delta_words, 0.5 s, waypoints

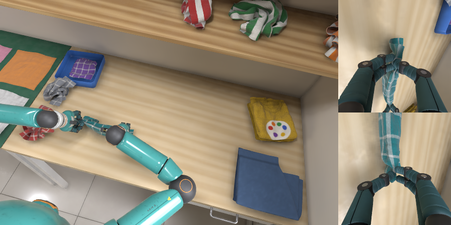R -147 975 493, 0 88 48, 18 -47 86, 0, tips 0 -8 144, 12 8 145, -12 9 145. L -359 975 547, 18 87 45, 19 -48 85, 0, tips 0 5 142, 12 -7 144, -12 -6 144. Base. Camera 1842, 5 84 53, 100 -6 0

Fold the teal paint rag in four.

R left 9 down 33 near 36 tipaway 2 open 1t500524484i500480490m500481490 L left 7 down 33 near 36 tipaway 2t500481488i500517491m500516491 B500500500
